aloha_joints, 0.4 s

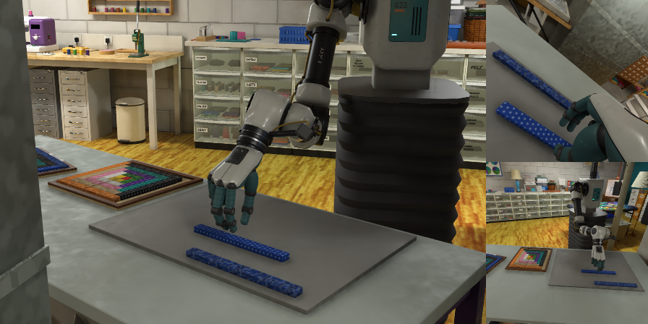R joints 25 8 84 -11 -75 30, 563 -345 896, 2 -1 -100, 85 -53 2, 27, tips 15 26 125, 24 68 126, 6 68 126, -10 40 66, -22 39 59. Torso joints 399. Base. Camera 1633 -178 1316, -95 -14 -27, -15 99 0
[0.429, 0.145, 1.471, -0.197, -1.308, 0.528, 0.28, 0.015, 0.026, 0.125, 0.024, 0.068, 0.126, 0.006, 0.068, 0.126, -0.010, 0.040, 0.066, -0.022, 0.039, 0.059, 0.399, 0.000, 0.000, 0.000]

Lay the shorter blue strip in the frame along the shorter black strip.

[0.434, 0.140, 1.465, -0.202, -1.307, 0.528, 0.28, 0.015, 0.026, 0.125, 0.024, 0.068, 0.126, 0.006, 0.068, 0.126, -0.010, 0.040, 0.066, -0.021, 0.039, 0.059, 0.399, 0.000, 0.000, 0.000]
